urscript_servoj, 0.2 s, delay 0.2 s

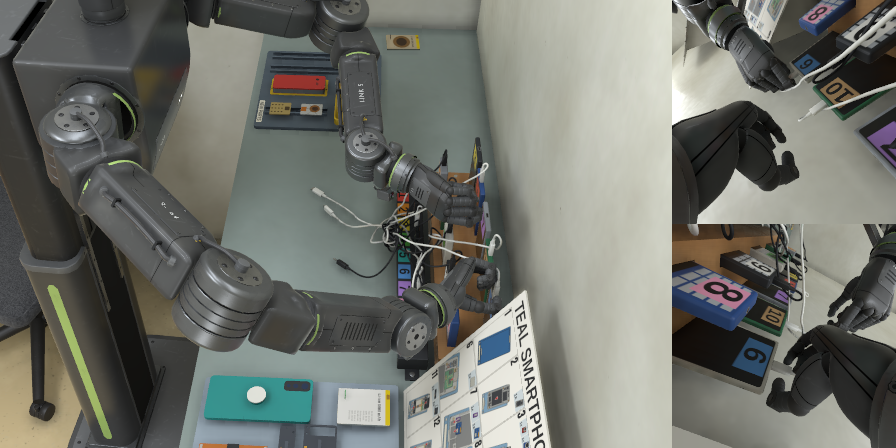R joints 85 46 -122 82 -107 -29 122, 663 -178 173, 95 14 -28, -10 98 14, 11, tips 15 23 91, 14 56 92, 5 37 61, -8 34 55, -18 33 49. L joints 76 17 -101 95 -17 -56 18, 628 -54 234, 96 22 -14, -23 97 -1, 6, tips 14 -26 90, 15 -53 92, 5 -37 62, -9 -34 55, -18 -32 50. Torso joints 789. Base. Camera 492 -991 1109, -7 70 -71, 99 11 0
servoj([1.4813, 0.8055, -2.1293, 1.4268, -1.8710, -0.5083, 2.1228]) # right
rq_move(219) # right
set_thumb([0.015, 0.023, 0.091]) # right
set_index([0.014, 0.056, 0.092]) # right
set_middle([0.005, 0.037, 0.061]) # right
set_ring([-0.008, 0.034, 0.055]) # right
set_little([-0.018, 0.033, 0.049]) # right
servoj([1.3251, 0.3049, -1.7687, 1.6554, -0.3015, -0.9768, 0.3123]) # left
rq_move(237) # left
set_thumb([0.014, -0.026, 0.090]) # left
set_index([0.015, -0.053, 0.092]) # left
set_middle([0.005, -0.037, 0.062]) # left
set_ring([-0.009, -0.034, 0.055]) # left
set_little([-0.018, -0.032, 0.050]) # left
set_torso([0.789])
set_base([0.000, 0.000, 0.0000])

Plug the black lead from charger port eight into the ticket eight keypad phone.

servoj([1.4863, 0.8439, -2.1179, 1.4854, -1.8547, -0.4888, 2.0834]) # right
set_thumb([0.014, 0.022, 0.091]) # right
set_middle([0.005, 0.037, 0.063]) # right
set_little([-0.017, 0.033, 0.050]) # right
servoj([1.3249, 0.3047, -1.7687, 1.6560, -0.3017, -0.9776, 0.3121]) # left
rq_move(236) # left
set_index([0.015, -0.053, 0.091]) # left
set_little([-0.018, -0.033, 0.049]) # left
set_base([0.000, 0.000, -0.0001])
